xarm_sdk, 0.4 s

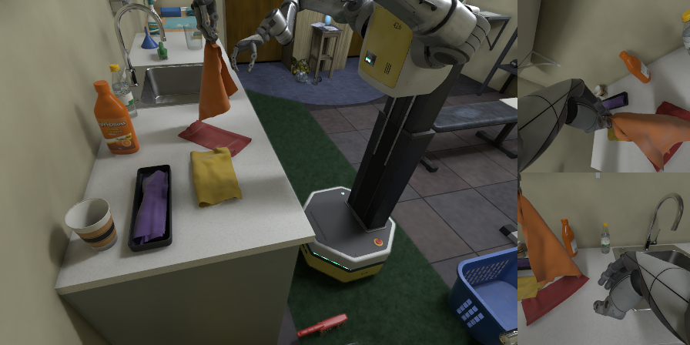R 573 -254 1101, 25 53 -81, 93 -37 5, 32, tips 15 27 134, 25 74 136, 6 75 135, -11 75 131. L 713 -75 1273, -7 27 -96, -90 -44 -6, 0, tips 17 -44 136, 25 -57 137, 6 -53 135, -11 -51 131. Base. Camera 826 815 1505, -23 -72 -66, -96 28 3
right.set_servo_cartesian([573.0, -253.8, 1101.4, 176.8, -36.1, 70.0])
right.set_gripper_position(259)
right.move_thumb(14.6, 26.7, 134.1)
right.move_index(24.8, 74.4, 135.6)
right.move_middle(6.5, 74.7, 135.4)
right.move_ring(-11.3, 75.3, 131.1)
left.set_servo_cartesian([713.1, -75.1, 1273.5, -176.7, 16.1, -62.8])
left.set_gripper_position(0)
left.move_thumb(17.4, -44.4, 135.5)
left.move_index(25.3, -56.8, 136.5)
left.move_middle(5.8, -53.5, 134.8)
left.move_ring(-11.3, -51.4, 130.9)
base.move(0.0, 0.0, 0.0)

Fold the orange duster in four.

right.set_servo_cartesian([578.1, -207.5, 1100.8, 174.2, -43.4, 59.1])
right.set_gripper_position(261)
right.move_thumb(14.9, 26.1, 134.1)
right.move_ring(-11.3, 74.9, 131.1)
left.set_servo_cartesian([717.2, -67.8, 1271.8, -176.7, 15.6, -58.8])
left.move_thumb(20.1, -68.8, 125.6)
left.move_index(21.6, -41.3, 130.5)
left.move_middle(5.9, -49.7, 132.2)
left.move_ring(-11.3, -51.8, 130.9)
base.move(-0.1, 0.0, 0.0)
